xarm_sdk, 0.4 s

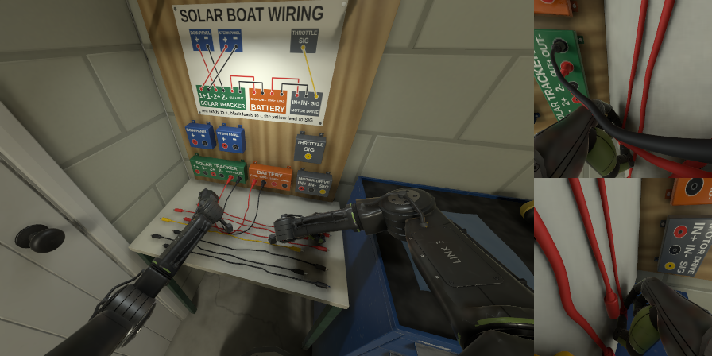R 478 -233 3, -20 -75 -63, 96 -26 0, 3, tips 18 34 105, 18 59 108, 6 45 63, -10 43 56, -22 42 51. L 639 264 2, 27 73 -62, -94 35 0, 10, tips 17 -29 106, 18 -64 108, 6 -43 74, -10 -40 66, -22 -39 59. Base. Head -2 39. Camera 107 -3 585, 78 -3 -63, -3 -100 0
right.set_servo_cartesian([478.1, -233.5, 2.6, 179.9, 51.2, 74.6])
right.set_gripper_position(26)
right.move_thumb(17.7, 34.3, 105.5)
right.move_index(18.2, 59.0, 107.7)
right.move_middle(6.2, 45.3, 62.9)
right.move_ring(-10.1, 42.6, 55.7)
right.move_little(-22.0, 41.9, 50.7)
left.set_servo_cartesian([639.0, 264.5, 2.5, 179.6, 51.3, -110.7])
left.set_gripper_position(87)
left.move_thumb(17.0, -29.0, 106.2)
left.move_index(17.7, -64.5, 107.7)
left.move_middle(6.2, -43.3, 73.8)
left.move_ring(-9.7, -40.5, 65.8)
left.move_little(-21.5, -39.0, 59.3)
base.move(0.0, 0.0, 0.0)
head.move(-1.9, 39.1)

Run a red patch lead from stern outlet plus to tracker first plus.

right.set_servo_cartesian([476.9, -233.3, -0.8, 180.6, 51.2, 75.2])
right.set_gripper_position(0)
right.move_thumb(18.4, 41.0, 101.9)
right.move_index(20.0, 50.0, 103.1)
right.move_middle(6.2, 45.0, 62.7)
right.move_ring(-10.3, 42.8, 55.6)
right.move_little(-21.4, 41.5, 50.9)
left.set_servo_cartesian([638.6, 264.6, -0.7, 179.2, 51.2, -110.8])
left.set_gripper_position(11)
left.move_thumb(17.0, -34.0, 106.2)
left.move_index(18.7, -56.7, 108.2)
left.move_middle(6.2, -43.5, 73.3)
left.move_ring(-9.7, -40.2, 65.9)
left.move_little(-21.1, -39.2, 58.7)
base.move(0.1, -0.1, 0.0)
head.move(-1.9, 39.0)
